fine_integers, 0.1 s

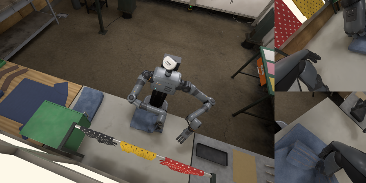R 488 34 892, 1 -53 -85, -1 85 -53, 6, tips 17 37 123, 25 59 125, 6 60 124, -13 53 121. L 531 293 939, -1 -1 -100, -90 43 1, 96, tips 17 13 122, 29 -106 123, 6 -107 125, -18 -108 121. Base. Camera 983 -88 2290, -50 -12 -86, -30 95 5
48800,3351,89197,-119,30123,-8721,588,1717,3703,12282,2456,5897,12511,560,5986,12431,-1314,5345,12118,53095,29335,93919,16638,-26448,9,9600,1672,1327,12173,2907,-10613,12341,560,-10668,12479,-1804,-10753,12113,0,0,0

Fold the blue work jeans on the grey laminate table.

48778,3608,88767,-132,30233,-8439,0,2243,7384,10232,2266,3405,11328,560,4865,11937,-1323,5255,12096,53083,29350,93916,16638,-26447,12,9600,1682,1333,12193,2868,-10633,12368,560,-10687,12476,-1839,-10746,12117,3,0,-1
